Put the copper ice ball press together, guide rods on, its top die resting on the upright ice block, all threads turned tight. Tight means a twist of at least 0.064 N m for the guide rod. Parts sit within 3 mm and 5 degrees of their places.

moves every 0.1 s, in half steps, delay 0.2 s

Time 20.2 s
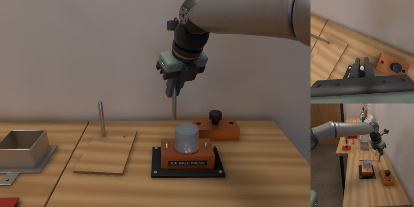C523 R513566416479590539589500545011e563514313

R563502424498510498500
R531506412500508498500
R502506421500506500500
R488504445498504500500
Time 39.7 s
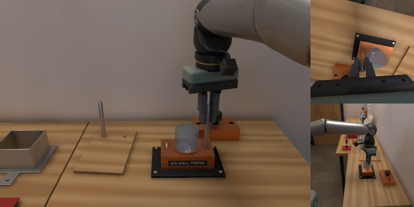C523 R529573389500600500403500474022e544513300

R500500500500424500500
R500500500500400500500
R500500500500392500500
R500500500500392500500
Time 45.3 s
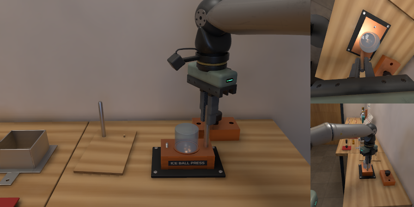C523 R529573389500600500460500592011e576512311

R496500501500608500500
R496500501500608500500
R495500503500608500500
R495500503500606500500
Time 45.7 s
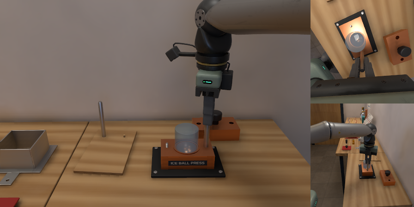C523 R529573389500600500541500591011e572511309

R497500504500606500500
R497500504500608500500
R497500506500608500500e493502503
R497500506500608500500
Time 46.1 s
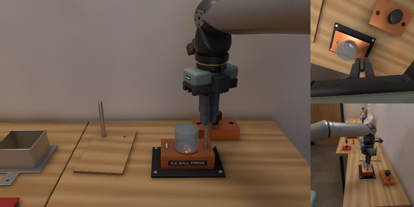C523 R529573388500600500594500533011e569510307

R499500506500608500500
R499500506500608500500
R499500504500608500500
R501500504500608500500
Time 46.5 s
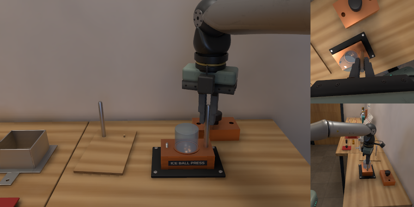C523 R529573388500600500588500453011e567510307

R501500504500608500500
R501500504500608500500
R502500502500608500500
R502500502500608500500
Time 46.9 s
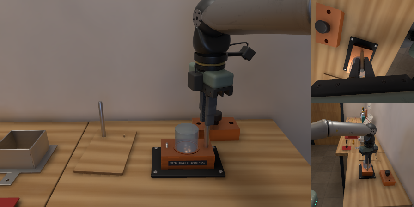C523 R529573389500600500525500403011e564510306

R502500502500608500500
R502500502500608500500
R502500500500594500500
R502500500500562500500
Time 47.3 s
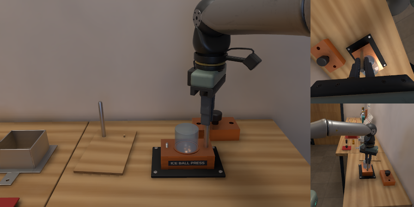C523 R529573389500600500446500416011e561510305

R500500500500536500500
R500500500500526500500
R500502500500524500500
R500502500500526500500e471502491
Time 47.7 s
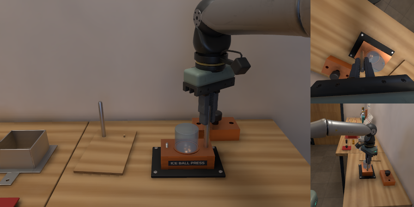C523 R529573389500600500415500447011e560510304

R500504500500526500500e442508483
R500504500500524500500e432512481
R500502500500524500500e432516483
R500500500500516500500
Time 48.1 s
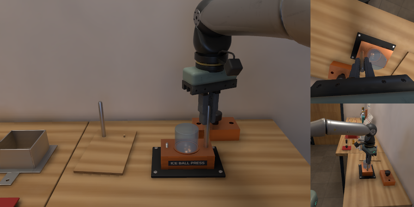C523 R529573389500600500406500465011e553511302

Re481504494
hold
hold
R500500500500500500511
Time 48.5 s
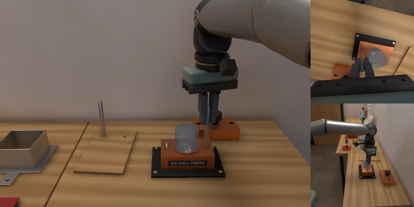C523 R529573389500600500403500474011e544513300

hold
hold
hold
R500500500500496500500
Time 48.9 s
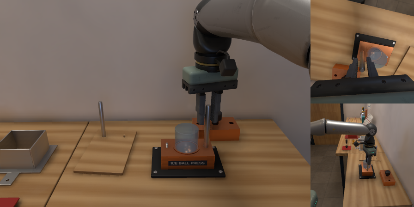C523 R529573389500600500403500474022e544513300

R500500500500462500500
R500500500500420500500
R500500500500398500500
R500500500500392500500
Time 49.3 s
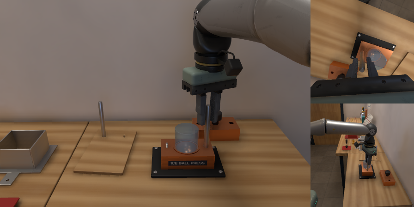C523 R529573389500600500411500455022e544513300

R500500500500392500500
R500500500500392502500
R500500498500392502500
R500500498500394500500
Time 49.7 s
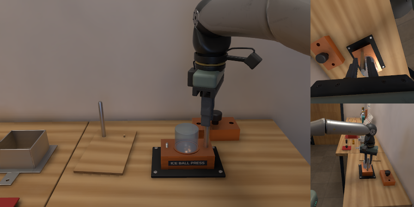C523 R529573389500600500472500404022e549512301

R500500500500392500500
R500500502500392500500
R500500500500392500500
R498500500500392500500
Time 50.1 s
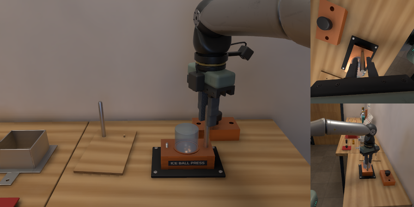C523 R529573389500600500552500414022e553511302

R500500500500392500500
R500500500500392500500
R502500500500392500500
R500500500500392500500e506500503
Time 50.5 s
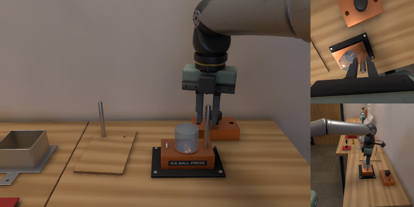C523 R529573389500600500598500480022e556510303

R500500500500394500500
R498500500500392500500
R502500500500392500500
R500500500500392500500
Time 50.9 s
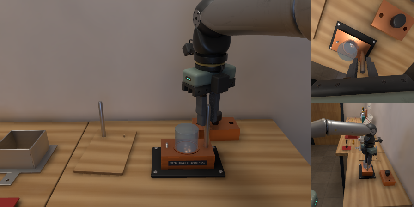C523 R529573389500600500581500558022e558510303

R500500500500392500500
R500500500500392500500
R500500500500394500500
R500500500500392500500
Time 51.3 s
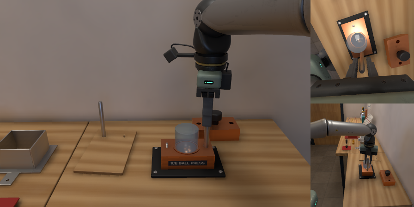C523 R529573389500600500512500599022e561510304

R500500500500392500500
R500500500500392500500
R500500500500392500500
R500500500500392500500
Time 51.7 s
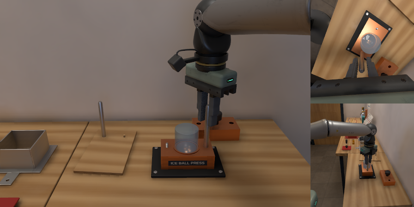C523 R529573389500600500435500576022e564510306

R500500500500392500500
R500500500500396500500e506502503
R500500500500420502500
R498500500500450502500
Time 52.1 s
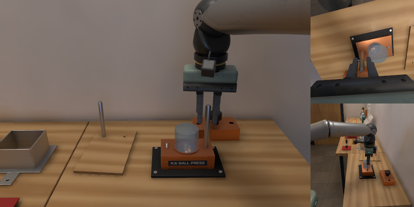C523 R529573389500600500400500505022e567510307

R500502500500466500500e513502506
R500502500500470500500e537506521
R502502500500472500500e561514534
R502500500500472500500e570522541
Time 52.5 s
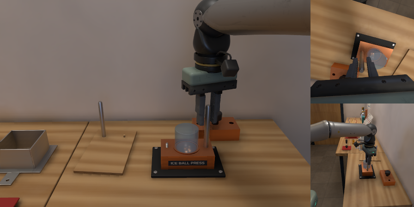C523 R528573389500600500406500466022e568511308

R498498500500472500500e567528545
R498496500500478502500e550524536
hold
R498500500500498500500
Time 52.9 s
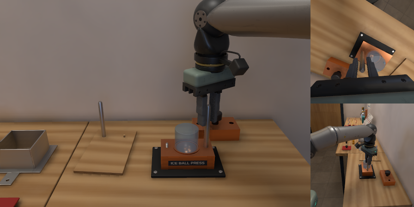C523 R529573389500600500415500447022e582515316

R498500500
R500500500500500500478
hold
hold
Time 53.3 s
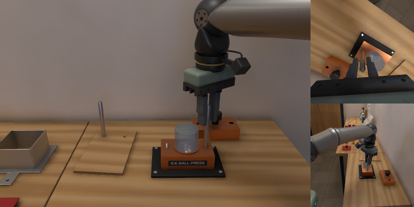C523 R529573389500600500416500445022e585517318

hold
R500500500500524500500
R500500500500568500500
R500500500500598500500
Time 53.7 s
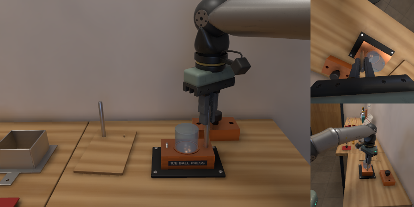C523 R529573389500600500415500447011e585517318

R500500500500606500500
R498500500500608500500
R498500500500608500500
R498500500500608500500
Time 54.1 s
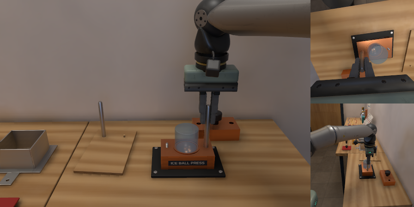C523 R529573389500600500401500517011e581514315

R498500500500608500500
R498500500500606500500
R496500499500606500500
R496500501500608500500
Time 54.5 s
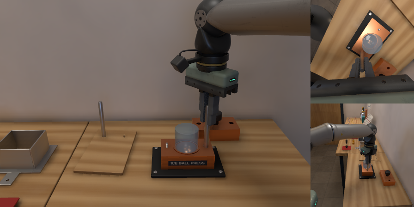C523 R529573389500600500446500584011e577512312

R496500501500608500500
R496500501500608500500
R495500503500608500500
R495500503500608500500
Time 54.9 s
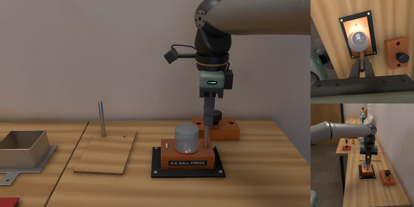C523 R529573389500600500525500597011e573511310

R495500503500608500500
R497500504500606500500
R497500504500606500500
R497500506500608500500
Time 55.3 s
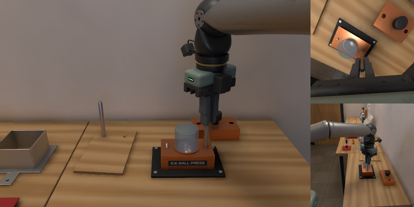C523 R529573388500600500588500547011e570511308

R497500506500608500500e494502501
R499500506500608500500
R499500506500608500500
R499500504500608500500
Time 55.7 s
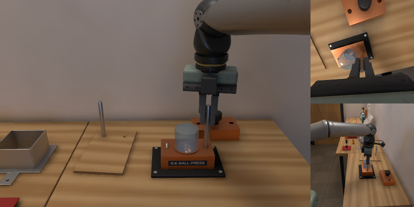C523 R529573388500600500595500468011e567510307

R501500504500608500500
R501500504500608500500
R501500504500608500500
R502500502500608500500
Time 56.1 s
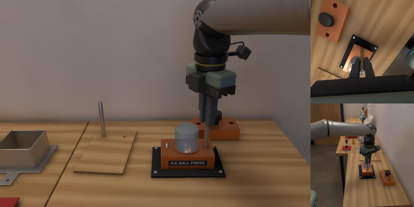C523 R529573389500600500541500409011e565510306

R502500502500608500500
R502500502500610500500
R500500502500610500500
R500500502500590500500
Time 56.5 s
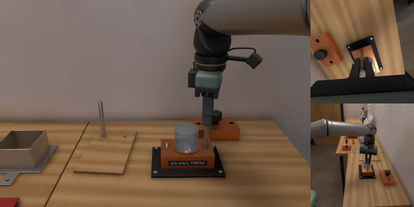C523 R529573389500600500461500408012e562510305

R500500500500556500500
R500500500498534500500
R500500500498528500500
R500502500500526500500
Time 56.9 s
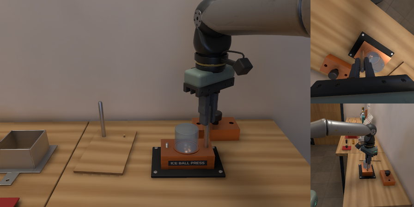C523 R529573389500600500418500443012e560510304

R500504500500526500500e465504490
R500504500498526500500e436508482
R500504500498526500500e430514483
R500502500500524500500e436516484
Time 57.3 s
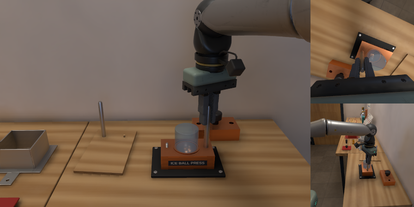C523 R529573389500600500408500460011e557511303

R500502500500516500500
hold
hold
R500502500500500500521
